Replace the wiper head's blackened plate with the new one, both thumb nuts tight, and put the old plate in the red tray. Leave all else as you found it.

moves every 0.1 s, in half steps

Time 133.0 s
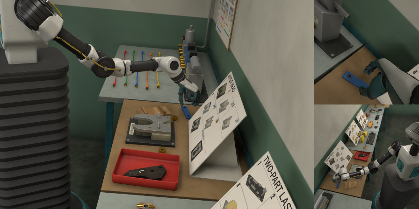C525 R555675640502600501599498515042t515520625i524574625m506579625r490540566l479539560e454623608

Ri500503500
Rr500500501l500500501
R497506500t500499500i500501500
R496522501t500509499i500496500m500498500r500500499l500500499
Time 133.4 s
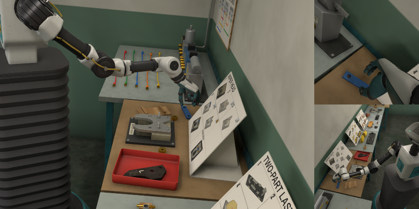C525 R555675640502600501599498515041t515519625i523575625m506576625r490540566l479539560e454623608

R496532501t500503500i500497500m500496500r499500500l501500500
R497536500t500510498i500496499m500495499r500500499l500500499
R497532500t500497500i500499500m500498500r500500501l500500501
R496526498
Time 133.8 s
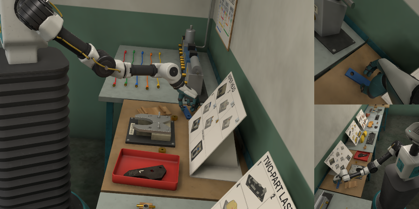C525 R555683640502600501599498515028t515527623i523571625m506571625r490540566l479539559e455622608

R496514501i500501501
R496504501
hold
hold
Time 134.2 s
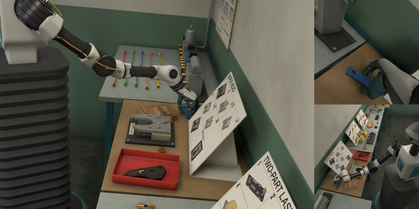C525 R555685640502600501599498515033t515523624i523572626m506572625r490540566l479539560e456622608

Rt500510501i500488500m500489500
Ri500487500
Rt500512500i500487500m500488500
Rt501507498i500496499m500498499r500500499l500500499
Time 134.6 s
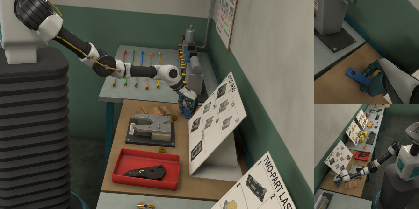C525 R555684640502600501599498515022t515526626i524563627m507563626r490540566l479539560e456622609

Rt502520493i498491496m499493496r500500497l500500498
Rt504532487i497486494m499488493l501500497
Rt504535485i497484493m499486493r500500497
Rt504535485i498482493m499485493r500500497l501501497
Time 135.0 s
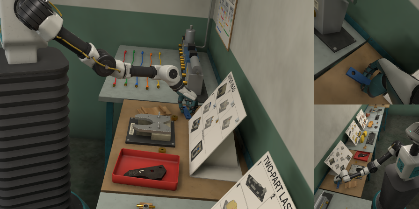C525 R554685640502600501599498515020t515528624i523563625m506563625r490540563l479539557e456622609

Rr500500497
Rt504534486r500500497l501500498
Rr500500497l500500498
R497498500
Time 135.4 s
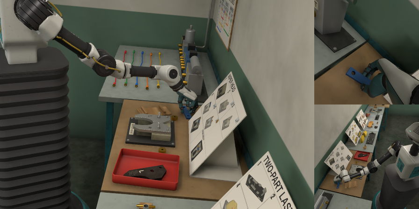C525 R554685640502600501599498515020t515528624i525563625m505563625r490540559l479540554e456622609

R497480500r500501497l500500498
R497458500
R499428501l500501498
R497410500
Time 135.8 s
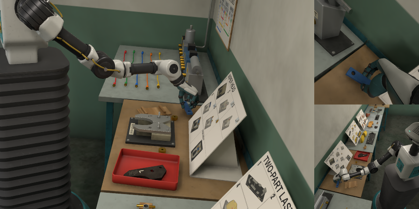C525 R554676640502600501599498515020t514528624i525563625m505563625r491541557l479540552e454624608

R492398491500502500500r499501499
R483402478499504501500
R465434450499506501500r499501499l500501499
R448466425500508500500
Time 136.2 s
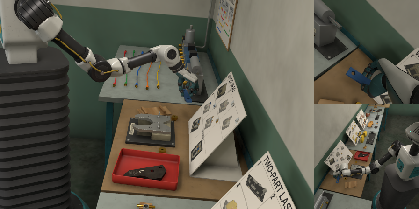C525 R550660633502600500599498512020t514528624i525563625m505563625r490542556l478541551e451627606

R439492409500508500500
R438494405499508501500i496482493r500501500
R436494406499508501500
R438496408499510501500
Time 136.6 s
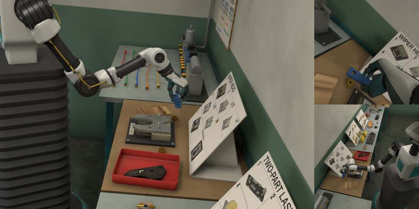C525 R538660614502600500600498506020t514528624i523563625m505563625r490542556l478542551e441639594

R439496409499510501500
R440496411500508500500
R446496420500508500500
R450496427499508501500
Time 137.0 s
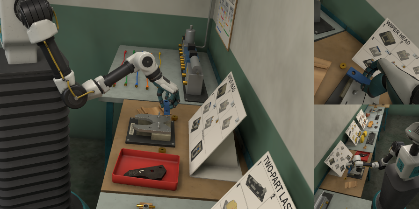C525 R526660597502600500600498500020t514528624i523563625m505563625r490543556l478542551e433646577

R458496439499506501500
R464498449500504500500
R475504463500504500500
R484510479
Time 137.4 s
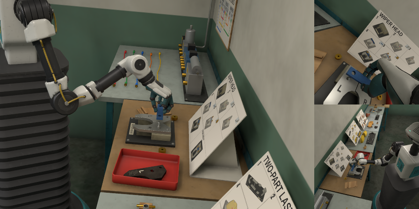C525 R520661587502600500600498497020t514528624i523563625m505563625r490543556l478542551e427647562

R492508491
R496502498
hold
hold
R499496501
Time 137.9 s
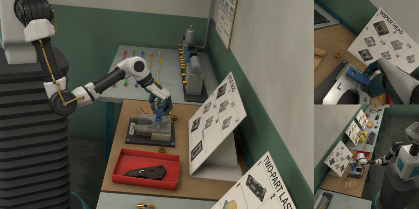C525 R519662586502600500600498497020t514528624i523563625m505563625r490543556l478542551e425647560

hold
R500504503
R501510504
R500516506499502501500
R498516504
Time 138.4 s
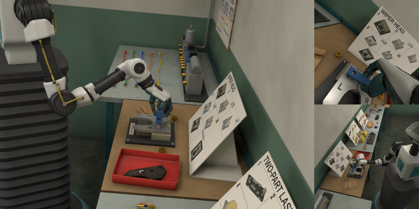C525 R520665586502600500600498496020t514528624i523563625m505563625r490543556l478542551e425647562

R499516501500500500500
R497514500
R497516500
R499514501
